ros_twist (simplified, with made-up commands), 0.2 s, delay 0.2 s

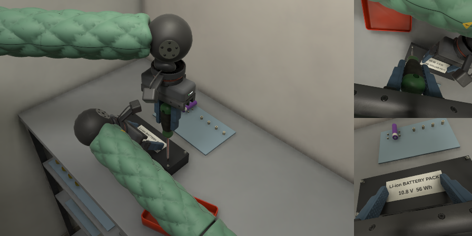R 827 -81 56, 61 -44 -66, -59 -81 0, 100. L 735 -155 210, 0 0 -100, 46 89 0, 31. Base. Camera 208 -237 698, 74 8 -67, 14 -99 4

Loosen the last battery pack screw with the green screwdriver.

right_twist: {linear: {x: 0.003, y: -0.003, z: -0.003}, angular: {x: 0.00, y: 0.00, z: 0.00}}
right_gripper: {position: 0.100}
left_twist: {linear: {x: 0.001, y: -0.001, z: -0.002}, angular: {x: 0.00, y: 0.00, z: 0.00}}
left_gripper: {position: 0.000}
cmd_vel: {linear: {x: 0.000, y: 0.000}, angular: {z: 0.00}}
